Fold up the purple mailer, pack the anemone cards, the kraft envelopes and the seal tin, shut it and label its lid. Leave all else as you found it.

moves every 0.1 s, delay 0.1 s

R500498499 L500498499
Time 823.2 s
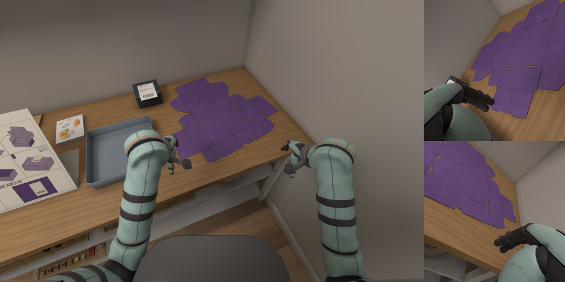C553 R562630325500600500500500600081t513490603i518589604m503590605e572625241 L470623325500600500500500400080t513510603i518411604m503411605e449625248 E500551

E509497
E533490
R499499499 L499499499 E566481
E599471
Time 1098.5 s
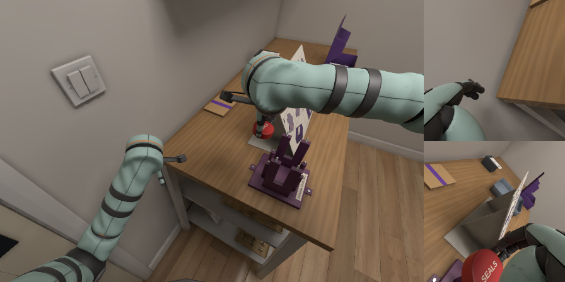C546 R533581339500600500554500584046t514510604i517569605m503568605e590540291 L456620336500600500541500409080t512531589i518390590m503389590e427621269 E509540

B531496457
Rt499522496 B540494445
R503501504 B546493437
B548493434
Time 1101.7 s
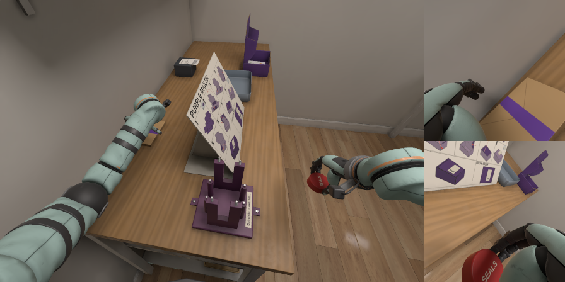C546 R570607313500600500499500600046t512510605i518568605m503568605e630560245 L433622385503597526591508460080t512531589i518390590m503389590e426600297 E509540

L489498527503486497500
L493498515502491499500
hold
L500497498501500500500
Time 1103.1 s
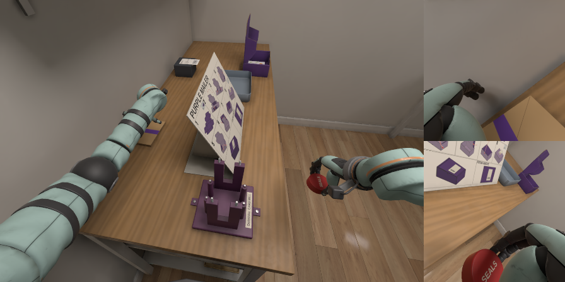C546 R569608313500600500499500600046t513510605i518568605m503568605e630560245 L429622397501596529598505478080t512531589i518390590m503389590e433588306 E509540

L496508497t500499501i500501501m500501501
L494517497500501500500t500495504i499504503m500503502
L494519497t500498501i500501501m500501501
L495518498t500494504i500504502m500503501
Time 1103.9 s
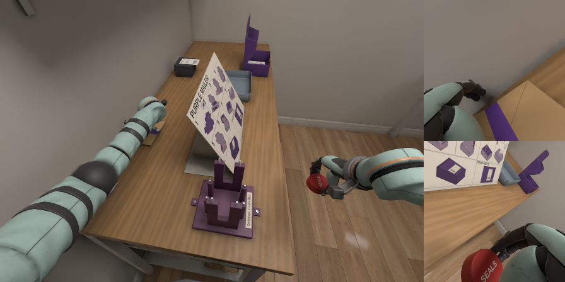C546 R569608313500600500499500600046t514510605i518568605m503568605e630560245 L427634396501596529597505478080t513526593i518395592m503392592e433590304 E509540

L499506499
hold
hold
L500498498
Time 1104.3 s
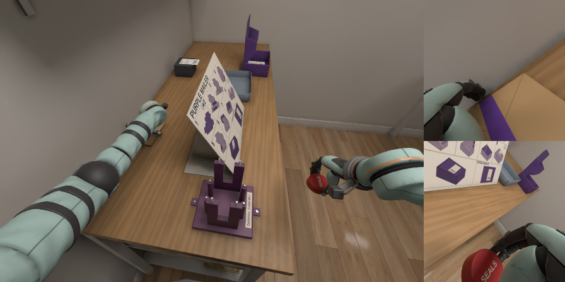C546 R569608313500600500499500600046t513510605i518568605m503568605e630560245 L427637396501596529597505478080t513530591i518392591m503391592e433590305 E509540

hold
hold
Lt500497502i500501501m500502502
Lt500500501i500507506m500508507
Li500510508m500512509
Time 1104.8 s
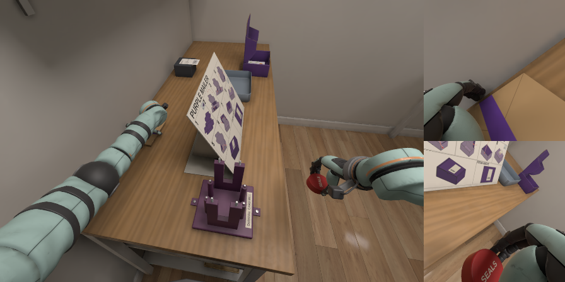C546 R569608313500600500499500600046t513510605i518568605m503568605e630560245 L427637396502596529597505478080t513529591i518393592m503392593e433590304 E509540

Li500511508m500512508
Lt500500499i500513508m500513507
Lt500497502i500503502m500500499
Lt499491505i499503500m500500498
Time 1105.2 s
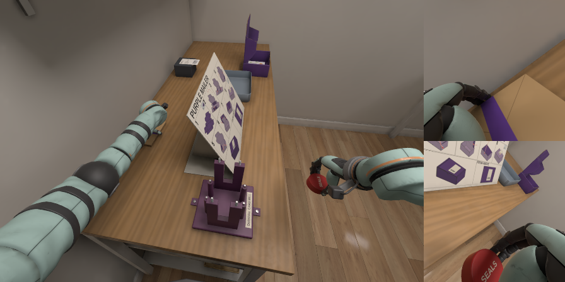C546 R569608313500600500499500600046t513510605i518568605m503568605e630560245 L427637396501596529597506478080t513530591i518403601m503404602e433590305 E509540

Lt499484509i499506500m500501498
Lt499488507i499505501m500503500
Lt499495503i500502501m500502501
Li500505502m500504501
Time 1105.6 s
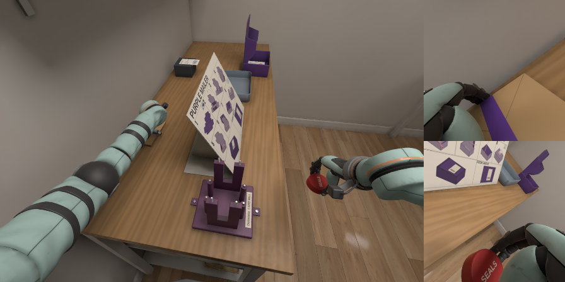C546 R569608313500600500499500600046t513510605i518568605m503568605e630560245 L427637396502596529597505477080t514523596i518401598m503401599e433590305 E509540

Lt498499500i500507503m500506502
Lt497498501i500508504
hold
Lt497496502i500509504m501507502
hold
Lt497495502i500511504m501508502
hold
L498497499t497495502i500512504m500509502
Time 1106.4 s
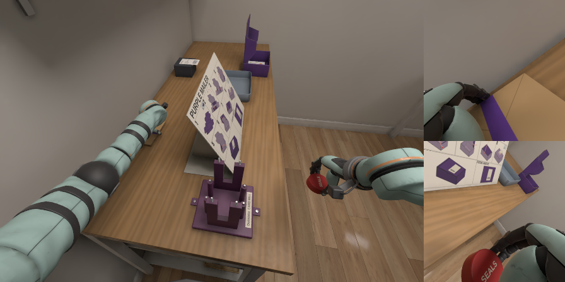C546 R569608313500600500499500600046t513510605i518568605m503568605e630560245 L427637396502596529597505478080t514523596i518401599m504401600e433590305 E509540

L499492499t496494502i500513504m500510502
L500487498
L502483496
Rt499522496m501493499 L505477493501501500500t499496502i499514505
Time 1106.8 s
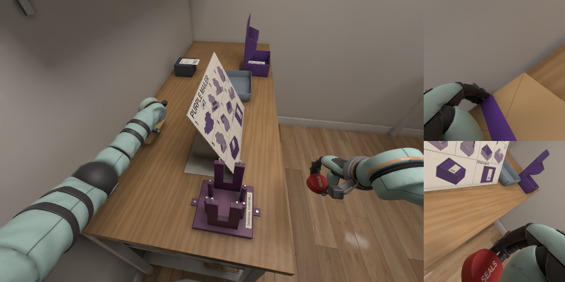C546 R569608313500600500499500600046t513510605i518568605m503568605e630560245 L427633396502596529597505478080t512522596i518401598m504401600e433590304 E509540

L509471491
L511469487500504500500e495506495
Re499505501 L511471482499508500500e490510491
Rt502522496 L509477475499513500500
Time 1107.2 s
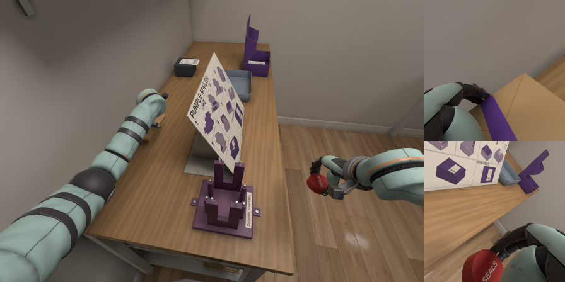C546 R569608313500600500499500600046t511510605i518568605m504568605e630560245 L431622392503595530596505473080t513522597i518401598m504401600e430594302 E509540

L506483467500516500500
L503486461500517500500t498497501m500511503
L502488457499517500500
L502490456499517500500e480519470
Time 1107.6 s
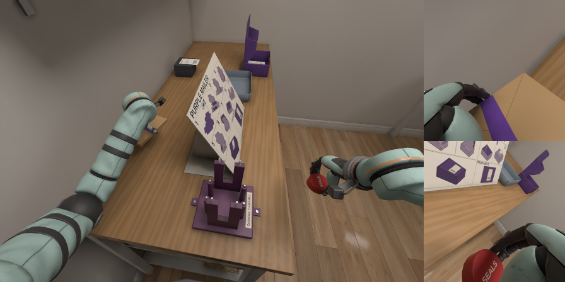C546 R569608313500600500499500600046t511510605i518568605m504568605e630561245 L434615379509595529589506454080t513522597i518401598m503401600e423604292 E509540

Rt503522496 L503491456499517500500t498498500i500514505e479516470
L503490455499517500500e482514471
L502490456499516500500e484513472
L502491460499515499500
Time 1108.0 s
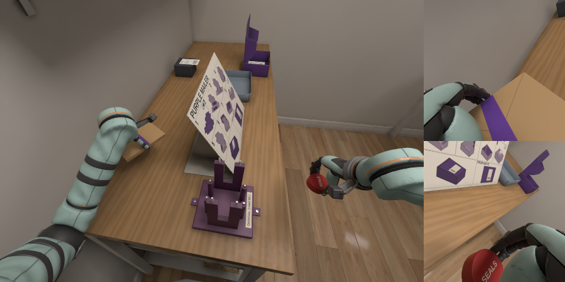C546 R569608313500600500499500600046t512510605i518569605m504568605e630561245 L435611357516595525572506431080t513522596i518402599m503401600e414612278 E509540

L502493466499513499500
L501495479499508500500
hold
hold
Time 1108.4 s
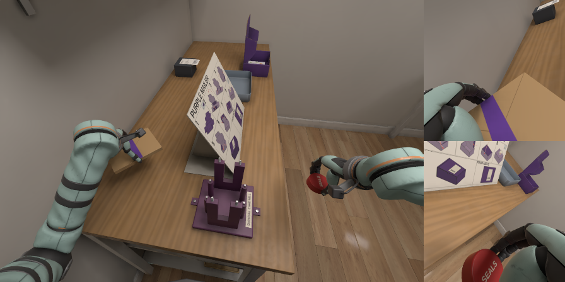C546 R570607313500600500499500600046t512510605i518569605m504568605e630561245 L436608346520595522560506420080t513522596i518402599m504401600e410615269 E509540

hold
hold
Lt500498501i499515505m500512503
B497498502
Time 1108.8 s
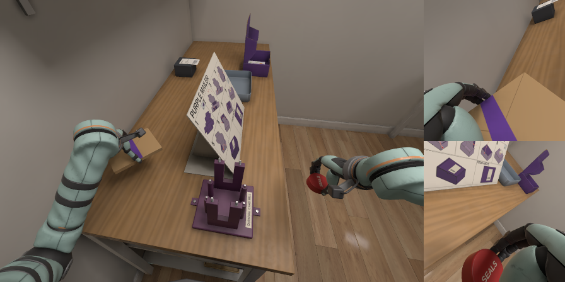C546 R569607313500600500499500600046t512510605i518569605m504568605e630561245 L436608346520596522560505420080t513522596i518402599m504401600e410615269 E509540

B489492507
B479485514
B469477521
B460471527
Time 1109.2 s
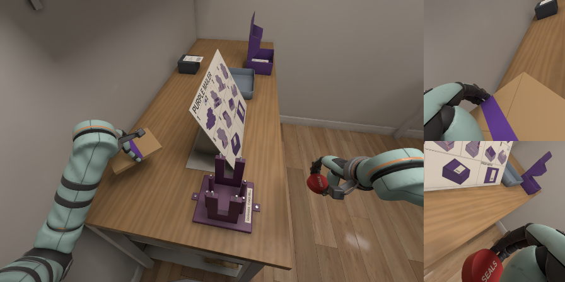C547 R570607312500600499499501600046t512510605i518569605m504568605e631561243 L437609344520596521560505420080t515523596i518402599m503402601e410615269 E509540

B454467530
Lt497497501i500515505 B451465532
B452465532
Rt503522496m500492498 B456467530
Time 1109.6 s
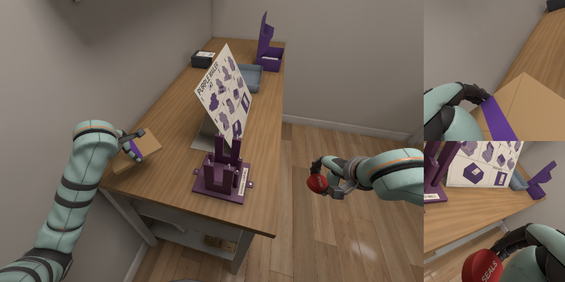C546 R569607313500600500499500600046t512510605i518569605m504568605e629561247 L436608346520595522560506420080t514523596i518402599m503402601e409615274 E509540

B461471526
B469478521
B480486514
B491493506
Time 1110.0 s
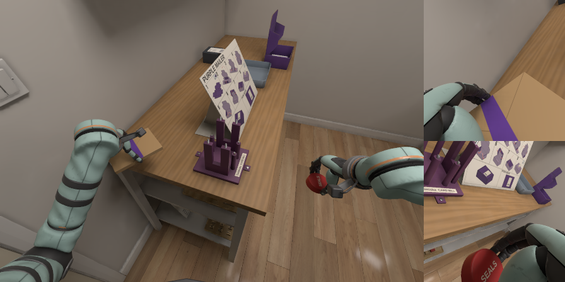C546 R569608314500600500499500600046t514510605i518569605m503568605e629561248 L436608347520595522560506420080t514523596i518402599m503402601e409615273 E509540

B498497503
B501495504
B502490507
B502486511
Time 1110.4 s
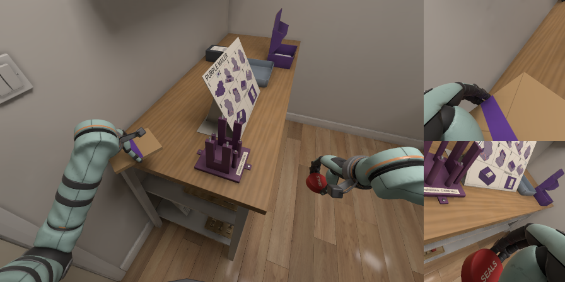C546 R570607313500600499499501600046t514510605i518569605m503568605e631561244 L437609346520596521560505420080t514523596i518402599m503402601e411615269 E509540

Rt500522496 B502481515
Lt496497501i500516505m501512503 B502476518
B503473521
B504469524
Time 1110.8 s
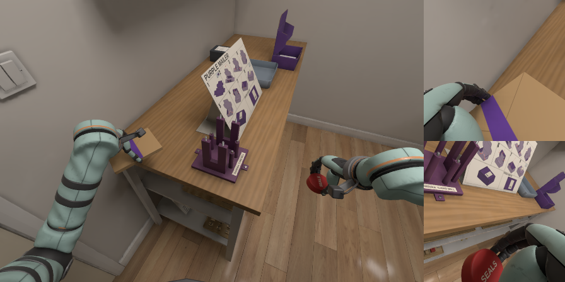C546 R570607313500600500499500600046t513510605i518569605m503568605e629561244 L436608346520595522560505420080t513523596i518402599m504402601e409615270 E509540

B504465527
B504461530
B505457534
B506453536
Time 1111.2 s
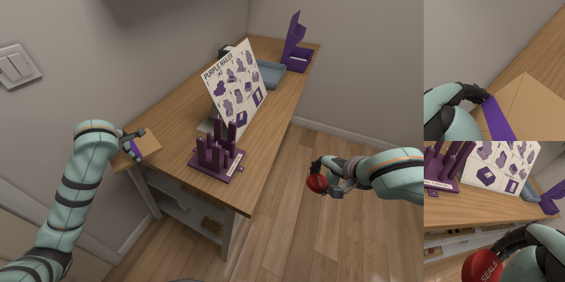C546 R570607313500600500499500600046t513510605i518569605m503568605e629561243 L436608346520595522560505420080t513522596i519402599m504402601e409615270 E509540

Lt499497501m499512502 B506450538
B506447541
B507444544
B508441546
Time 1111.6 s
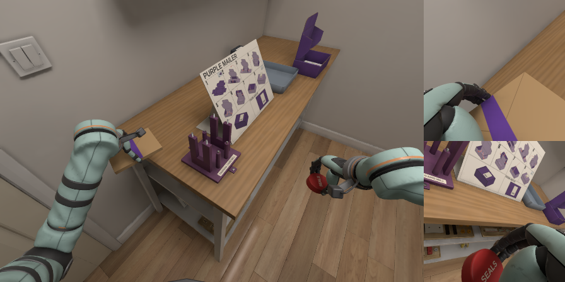C546 R570607313500600500499500600046t513510605i518569605m503568605e628561243 L436608346520595522560505420080t513522596i519402599m504402601e408615271 E509540

B508439548
R501499500 B508436549
B509434551
B509432553
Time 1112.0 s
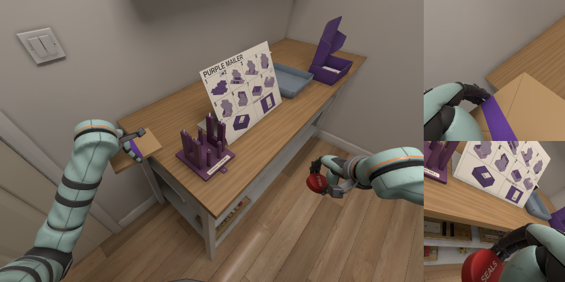C546 R570607313500600500499500600046t513510605i518569605m503568605e627561243 L436608346520595522560505420080t513522596i519402599m504402601e408615271 E509540

B509431554
B510430555
B510428556
B510427557
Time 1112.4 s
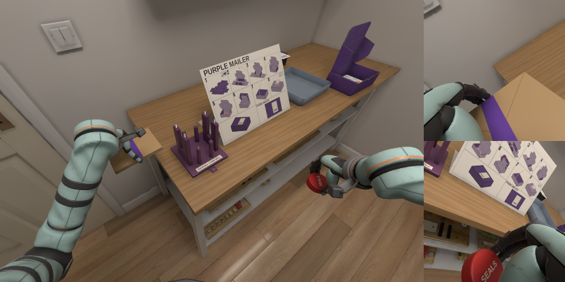C546 R570607314500600500499500600046t513510605i518569605m503568605e627561243 L436608346520595522560505420080t513522596i519402599m504402601e407615272 E509540

B510427557
B510426557
Li499517505m500511502 B510426557
Rt499522496m501493499 B511426557
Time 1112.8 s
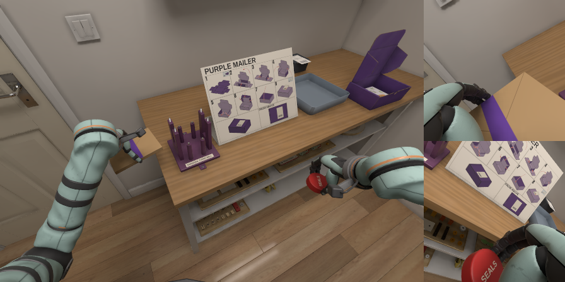C546 R570607314500600500499500600046t513510605i518569605m503568605e627561243 L436608346520595522560505420080t513522596i518402599m504402601e407615272 E509540

B511426557
B510428557
B510429556
Rt502522497 B509430555
